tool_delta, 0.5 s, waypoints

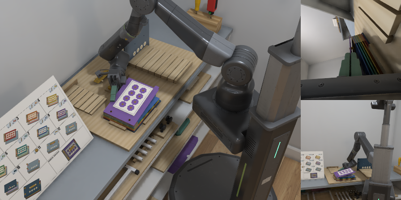R -161 1094 1137, -8 20 -98, 12 97 19, 1. Base. Camera 1961, 0 69 72, 100 1 0

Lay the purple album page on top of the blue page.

R500501500498500502515 B500500500
